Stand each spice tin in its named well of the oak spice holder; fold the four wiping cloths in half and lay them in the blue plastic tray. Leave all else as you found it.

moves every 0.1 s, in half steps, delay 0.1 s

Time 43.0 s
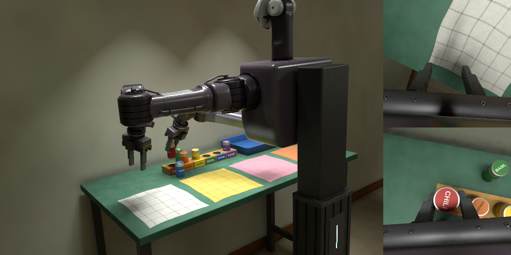C513 R468620650461587531562500578039e576589618 L441611572490599514580516442052e461539491

R502524497
R504514498
R504506501
hold
hold
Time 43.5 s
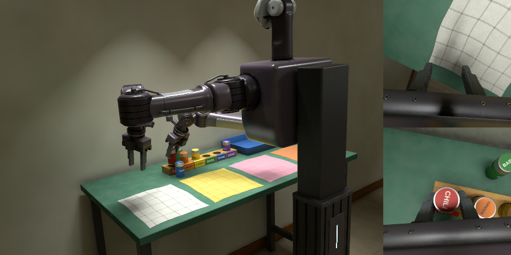C513 R468625650461587531562500578039e577589618 L441611572490599514580516442052e461539491

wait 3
R503500499
R503504499
R503508499
R503508499
R503508499
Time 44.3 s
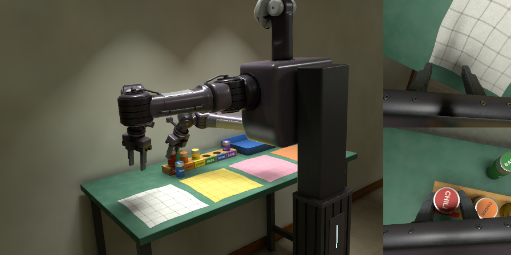C513 R468627650461587531562500578039e577589619 L441611572490599514580516442052e461539491

R503508499
R503508499
R503508499
R503510499
R506510499
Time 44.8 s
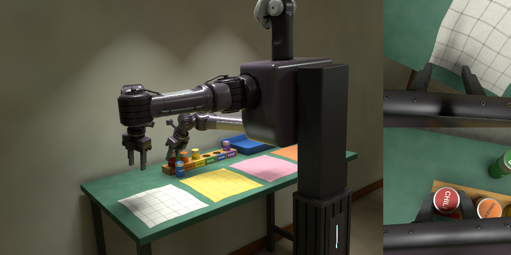C513 R468631650461587531562500578039e577589619 L441611572490599514580516442052e461539491

R506508499
R503508499
R501508498
R501508498
R504506498
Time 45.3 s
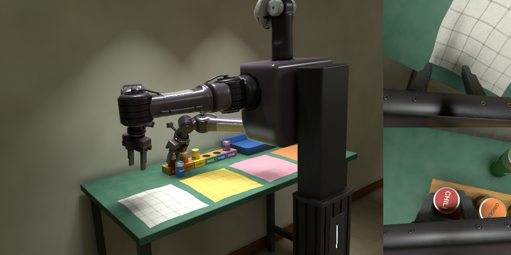C513 R468633650461587531562500578039e578590619 L441611572490599514580516442052e461539491

R506506499
R506508499
R503498499
hold
R503498499
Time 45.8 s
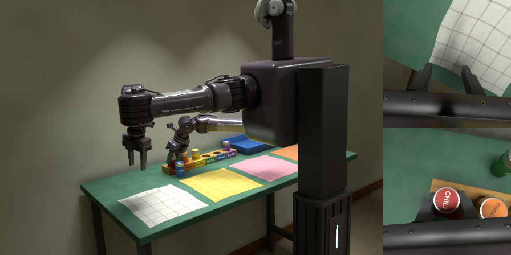C513 R468633650461587531562500578039e578590619 L441611572490599514580516442052e461539491

hold
hold
hold
R503498499500500500513
hold
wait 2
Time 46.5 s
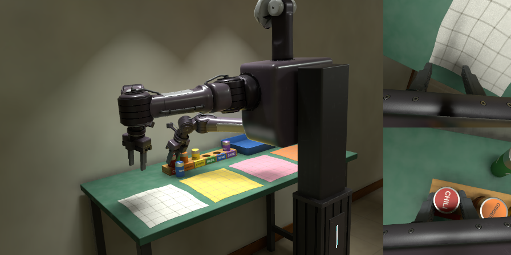C513 R468633650461587531562500578052e578590619 L441611572490599514580516442052e461539491

hold
hold
R504488498
R506478499
R505462496
R506448495
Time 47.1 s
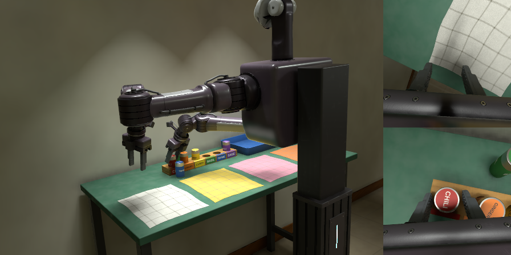C513 R468630650461587531562500578052e578590618 L441611572490599514580516442052e461539491

R508444491
R515452481500498500506
R528470459
R543490437500500500511
R549502427
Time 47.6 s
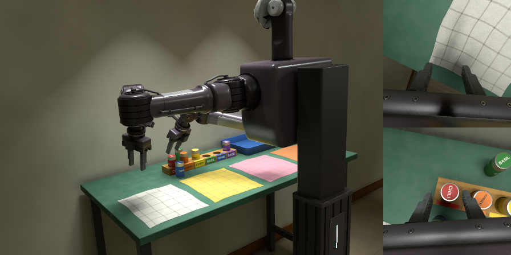C513 R473619641461587531562500579063e581595614 L441611572490599514580516442052e461539491

R548506429500500500503
R538512444
R524520461
R508530484
R496538502
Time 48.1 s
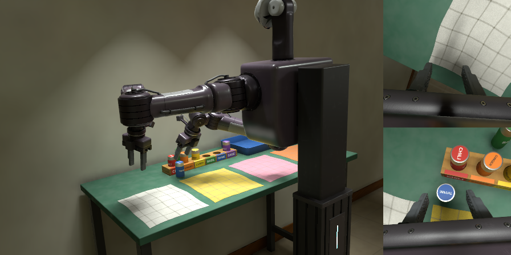C513 R481622628461587531562500579066e589601611 L441611572490598514580516442052e460539491

R490540508
R489538509
R493532507
R496524507
R498516503
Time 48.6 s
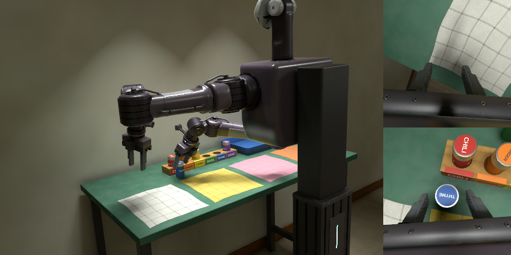C513 R478633630461587531562500579066e589600614 L441611572490599514580516442052e461539491

R499508502
R502502501
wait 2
R503498499500500500495
hold
R503498499500500500495
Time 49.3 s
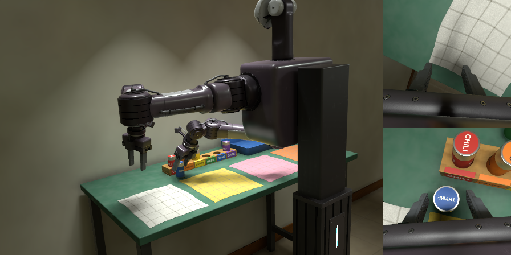C513 R478635631461587531562500579066e588599614 L441611572490599514580516442052e461539491

hold
R503498499500500500495
hold
R503498499502500501495
hold
hold
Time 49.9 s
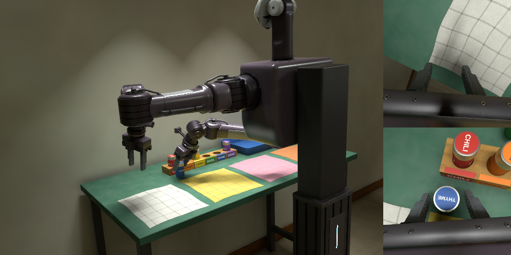C513 R478635631461587531562499579061e589599615 L441611572490599514580516442052e461539491

hold
hold
hold
R501498498500500500495
hold
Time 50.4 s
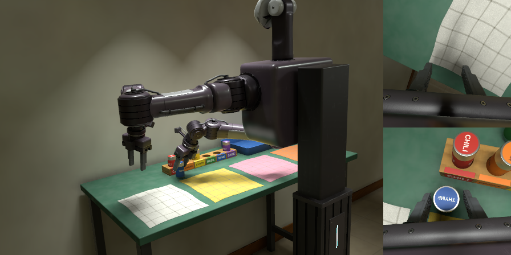C513 R478635631461587531562499579051e588599615 L441611572490599514580516442052e460539491

R503498499500500500495
hold
R503498499500500500495
hold
R503498499499500502495
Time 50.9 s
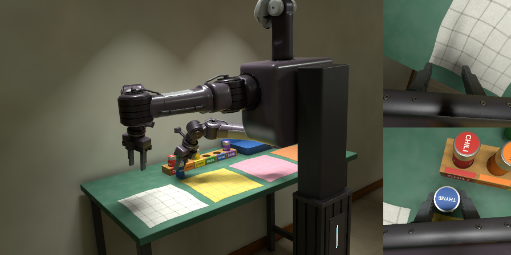C513 R478635631461587531562499579039e588599615 L441611572490599514580516442052e461539491

hold
R503498499500500500500
hold
R503498499500500500495
R503498499500500500504
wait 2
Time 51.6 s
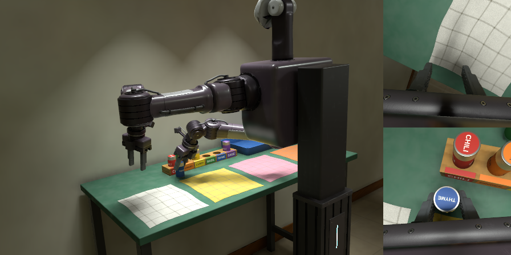C513 R478635631461587531562500579039e588599614 L441611572490599514580516442052e461539491

R504488501
R508476503
R509456504
R514442507
R526446518500504500500
